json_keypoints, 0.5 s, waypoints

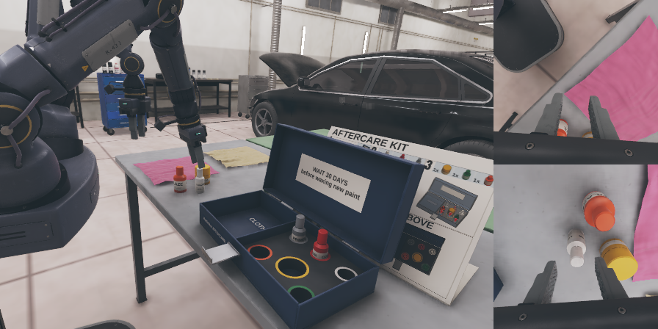R 461 104 107, 20 2 -98, -13 99 -1, 47. L 295 255 171, 0 0 -100, 60 80 0, 32. Base. Camera 247 -770 403, 38 87 -32, 92 -39 4
{"right": {"points": [436.4, 101.1, 224.7, 465.2, 70.6, 107.4, 456.2, 136.9, 107.0]}, "left": {"points": [295.1, 255.7, 290.8, 310.8, 276.0, 170.7, 279.6, 234.3, 170.9]}, "base": [0.0, 0.0, 0.000]}

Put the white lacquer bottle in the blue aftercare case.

{"right": {"points": [443.6, 101.5, 189.6, 472.5, 72.0, 72.0, 463.1, 138.2, 72.2]}, "left": {"points": [295.0, 255.7, 290.8, 310.8, 276.0, 170.7, 279.6, 234.2, 170.9]}}
